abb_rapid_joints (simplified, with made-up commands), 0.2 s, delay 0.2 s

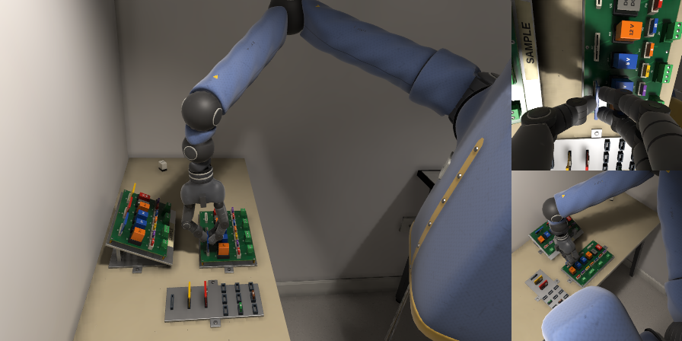R joints 107 21 -120 109 -66 12 -30, 671 -49 77, -9 -4 -100, -90 -43 10, 0, tips 0 -11 176, 15 10 178, -15 11 178. Torso joints 704. Base. Camera 312 745 748, 25 -84 -47, -94 -32 7
MoveAbsJ [106.5,20.6,-119.7,109.0,-65.9,11.7,-30.3], v10, fine, tool0;
g_MoveTo 0.0;
Set_thumb [0.0,-10.9,175.7];
Set_index [15.2,10.3,177.5];
Set_middle [-15.2,10.5,177.5];
Set_torso [703.9];
Set_base [0.0,0.0,0.0];

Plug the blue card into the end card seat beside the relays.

MoveAbsJ [106.1,20.6,-119.9,108.8,-65.7,11.4,-30.4], v10, fine, tool0;
Set_thumb [0.0,15.5,160.8];
Set_index [15.2,-11.5,166.7];
Set_middle [-15.2,-11.3,166.7];
